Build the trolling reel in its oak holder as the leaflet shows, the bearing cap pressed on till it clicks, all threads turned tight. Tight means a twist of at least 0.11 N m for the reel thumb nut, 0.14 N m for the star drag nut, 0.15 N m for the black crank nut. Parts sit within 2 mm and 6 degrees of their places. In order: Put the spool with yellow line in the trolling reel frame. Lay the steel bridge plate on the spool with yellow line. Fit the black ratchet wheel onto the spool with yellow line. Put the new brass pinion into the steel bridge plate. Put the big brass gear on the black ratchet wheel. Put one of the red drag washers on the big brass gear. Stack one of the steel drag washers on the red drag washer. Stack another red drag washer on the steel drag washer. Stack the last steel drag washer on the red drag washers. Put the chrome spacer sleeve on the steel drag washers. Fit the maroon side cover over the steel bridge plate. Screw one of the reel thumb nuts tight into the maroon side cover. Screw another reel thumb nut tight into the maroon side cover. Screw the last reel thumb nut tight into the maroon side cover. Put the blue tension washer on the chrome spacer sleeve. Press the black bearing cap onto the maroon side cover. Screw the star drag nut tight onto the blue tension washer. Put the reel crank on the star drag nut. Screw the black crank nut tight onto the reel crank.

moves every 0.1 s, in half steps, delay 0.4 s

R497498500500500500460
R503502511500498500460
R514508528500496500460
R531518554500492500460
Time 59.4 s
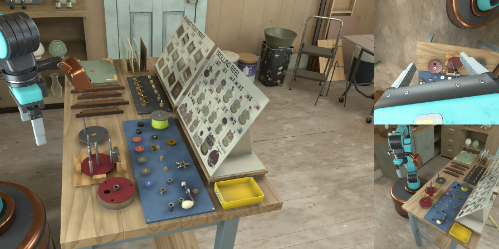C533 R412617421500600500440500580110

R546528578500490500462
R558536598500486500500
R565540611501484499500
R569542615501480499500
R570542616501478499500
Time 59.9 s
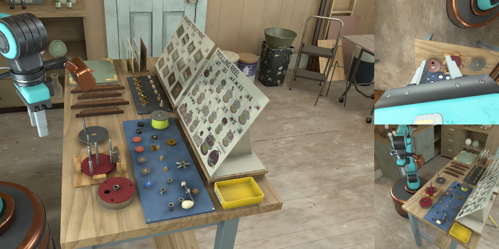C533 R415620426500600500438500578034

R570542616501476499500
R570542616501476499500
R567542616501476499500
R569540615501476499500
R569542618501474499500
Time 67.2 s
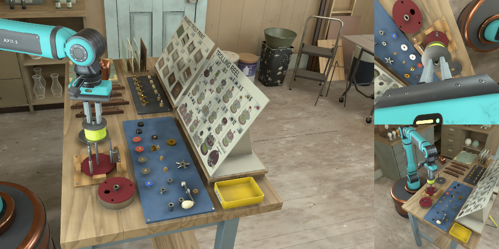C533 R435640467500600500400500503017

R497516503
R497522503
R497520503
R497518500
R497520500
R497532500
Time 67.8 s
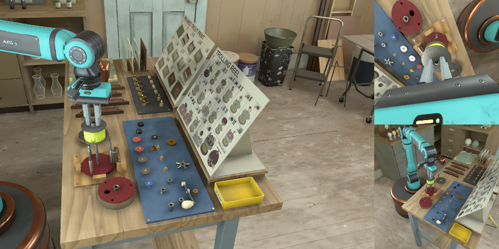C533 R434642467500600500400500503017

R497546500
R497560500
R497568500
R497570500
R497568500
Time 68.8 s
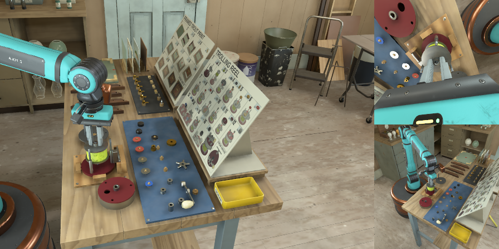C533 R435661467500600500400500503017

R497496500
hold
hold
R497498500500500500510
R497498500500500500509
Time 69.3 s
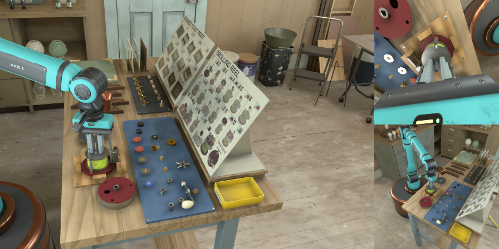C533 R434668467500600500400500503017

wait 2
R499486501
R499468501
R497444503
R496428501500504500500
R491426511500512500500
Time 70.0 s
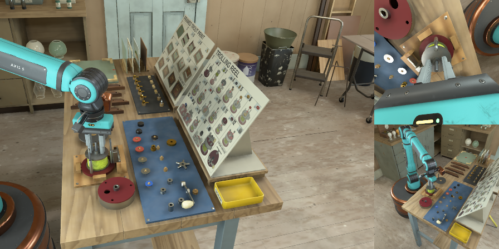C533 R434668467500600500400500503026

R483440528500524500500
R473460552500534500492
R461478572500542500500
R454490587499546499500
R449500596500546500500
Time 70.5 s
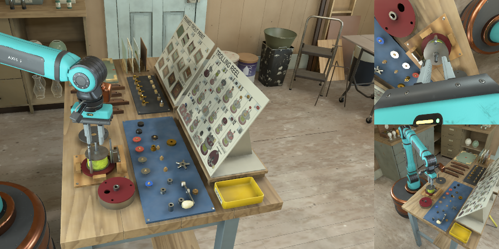C533 R434657467500600500400500505026

R446506602501546499500
R444510603501546499500
R446514602501546499500
R449514599500546500500
R456514586501540499500
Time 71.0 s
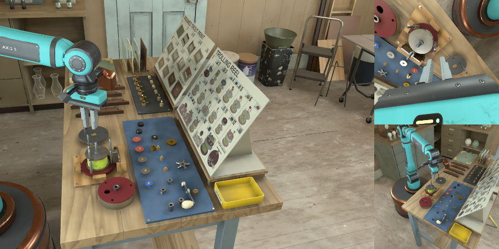C533 R427653482500600499406500533018

R464510566503530500500
R476506541503520500500
hold
hold
hold
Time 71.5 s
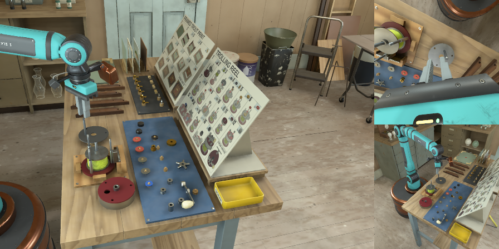C533 R416656503500600499422501562018

hold
hold
R500512500
R501526501
R501542501
R500550500
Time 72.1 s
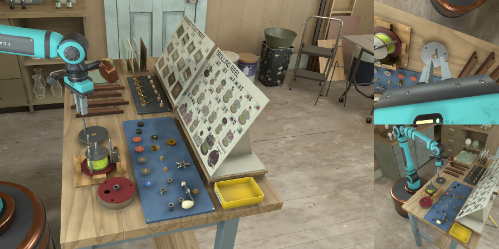C533 R414657508500600500428500569018

R499556499
R499556499
R497554500
R497546500
R497530500
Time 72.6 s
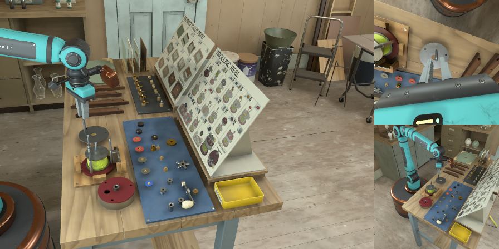C533 R414663508500600500428500569018

hold
hold
hold
R497498500500500500482
hold
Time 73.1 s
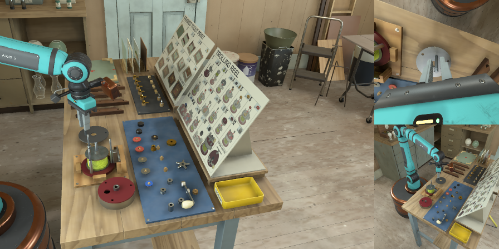C533 R414674508500600500428500569018

hold
hold
R499494499
R499478499
R500456497
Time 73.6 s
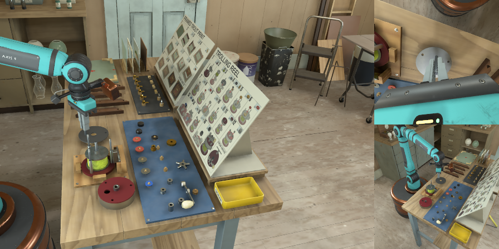C533 R414674508500600500428500569007

R501424490
R504398479
R512386458
R517388438
R524404414499502499500
R530422397
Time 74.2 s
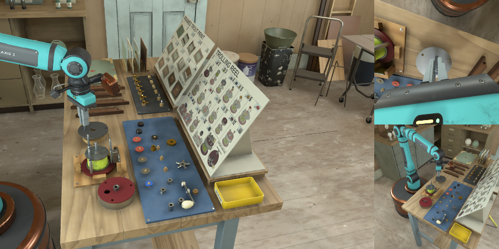C533 R414667507500600500428499569007

R533444383
R537462376
R536482374
R533496383
R527508405
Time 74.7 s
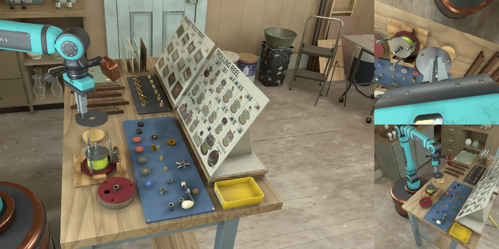C533 R419646492500600501428500570007

R519512434
R510510462
hold
hold
hold
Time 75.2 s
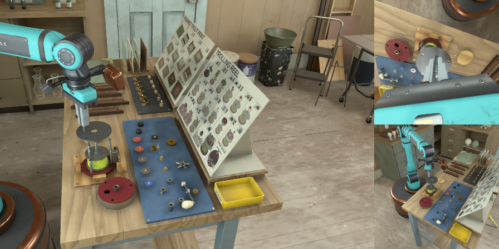C533 R427644468500600501428500570007

hold
R499506501
R499516501500498500500
R499520501
R497520500
R497516500
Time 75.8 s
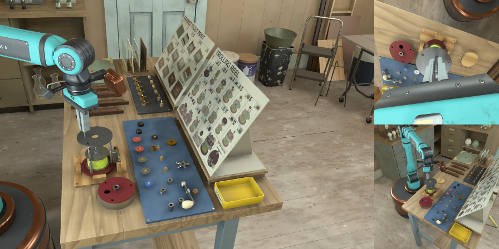C533 R428645465500600500428500570007

R497516500
R497516500
R496518501
R496528501
R497536500
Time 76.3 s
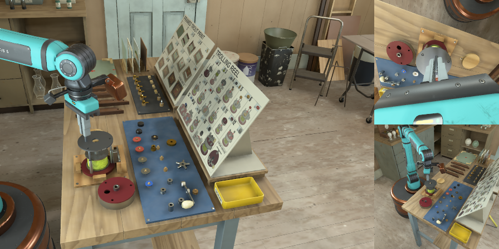C533 R428650465500600500428500569007

R497540500
R497534500
R497520500
hold
hold
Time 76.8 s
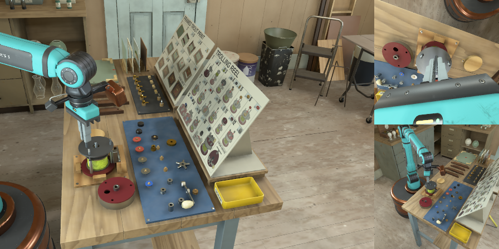C533 R428656465500600500428500569007

hold
R499498501500500500510
R499498501500500500509
hold
hold
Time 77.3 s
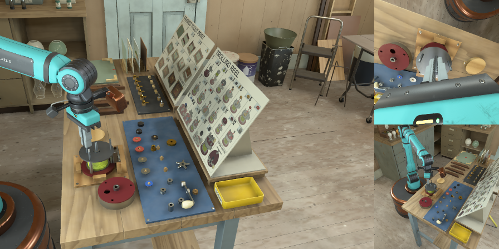C533 R428660465500600500428500569007

R497494500
R497478500
R497458500
R496434501
R499420501
R506430509500494500500
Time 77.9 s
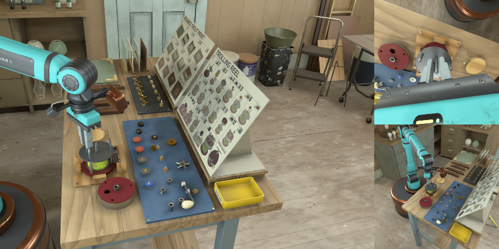C533 R428660465500600500428500569016

R517450517500488500519
R539482537500478500500
R561504555500472500500
R579526574500468500500
R589540581500468500500
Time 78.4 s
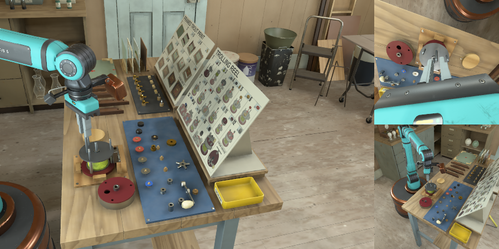C533 R428648465500600500427500569016

R592550584501468499500
R590556582501470499500
R587558582501470499500
R589560581501472499500
R589560581501472499500
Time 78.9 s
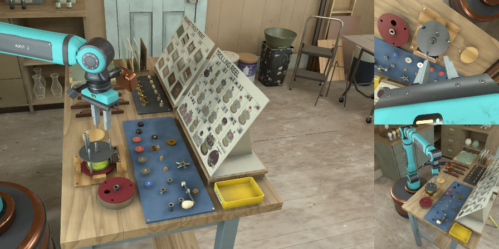C533 R441649477500600499416500553035

R589562581501472499500
R584560577501472499500
R577556572501474499500
R563546558500480500500
R546532544500484500500
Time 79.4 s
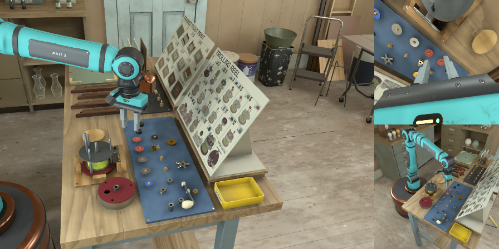C533 R460662494500600500406500534035

R524518524
R508506511
hold
R497496500501500499500
hold
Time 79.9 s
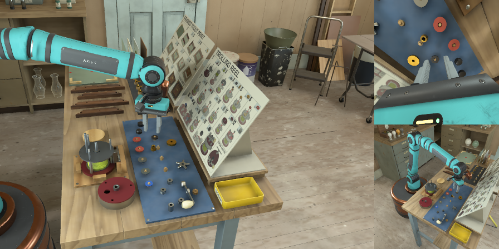C533 R475673507500600500402500518035

R497496500
R497502500
R497512500
R497522500
R497528500
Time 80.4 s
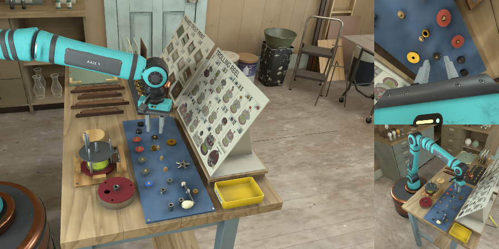C533 R477674509500600500401500515035

R497528500
R497524500
R497516500
hold
hold
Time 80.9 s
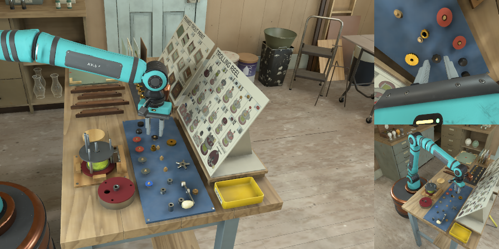C533 R477678509500600500401500515035

hold
R499498501500500500465
hold
hold
hold
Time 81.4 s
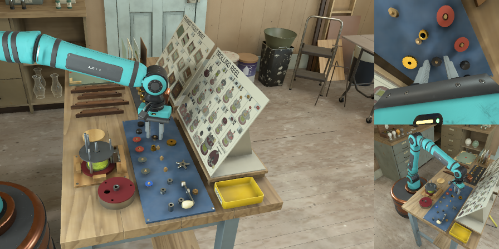C533 R477681509500600500401500515035

R497494500
R497482500
R494464497500502500500
R483442486500508500500
R468430473500516500500
R446422454500522500500
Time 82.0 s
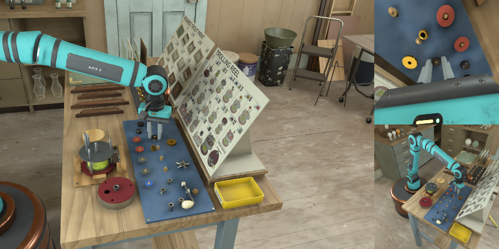C533 R477681509500600500401500515024

R432420443500524500500
R420422433499524499500
R415426429499524499500
R413432426500524500500
R413434423499524501500
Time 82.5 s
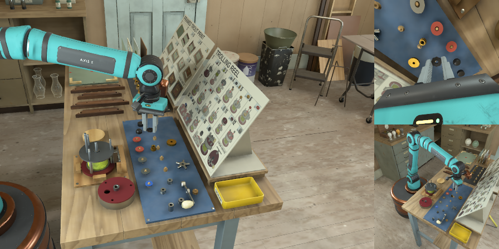C533 R472669504500600500403500524024

R411440422499524501500
R408442422499524501500
R407448420500524500500
R406454419500524500500
R408464422499524501500
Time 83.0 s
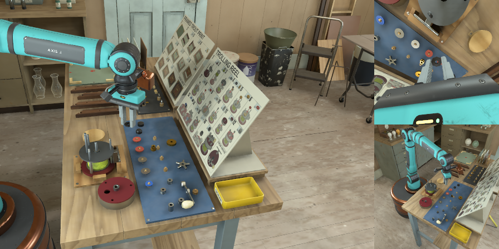C533 R455655489500600501409500541024

R414472427499522501500
R431486442499518501500
R448498456499514501500
R470502476
hold
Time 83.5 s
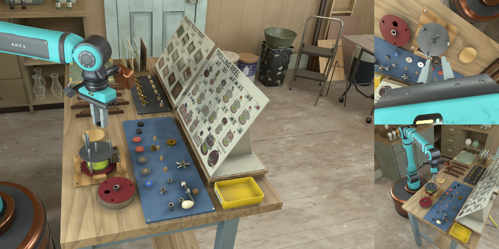C533 R436645472500600501417500556024

R494498497
hold
hold
hold
R497508500
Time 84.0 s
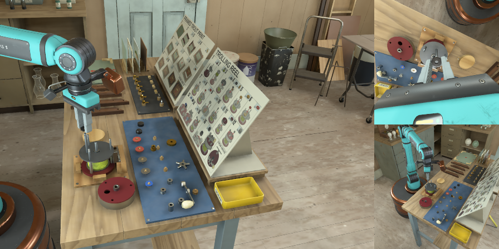C533 R428645465499600500422499563024

R497516500
R497522500
R496520501
R496526501
R497534503
R499546501
R497556500
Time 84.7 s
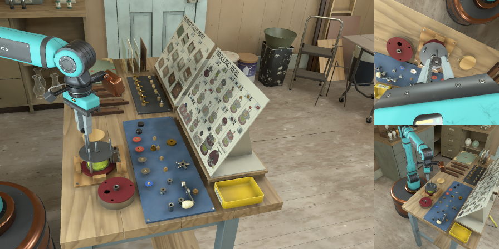C533 R428647465499600500422499563024

R497562500
R497562500
R497552500500500497500
R497538500
R497520500
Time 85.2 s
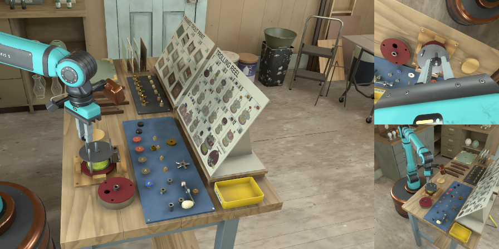C533 R428656465499600500422499563024

hold
hold
hold
R497496500500500500510
R497498500500500500509
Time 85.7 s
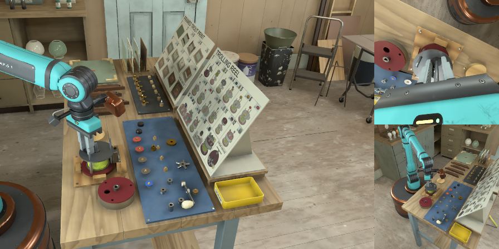C533 R428666465500600500422500563024

hold
hold
R497494500
R497478500
R497456500
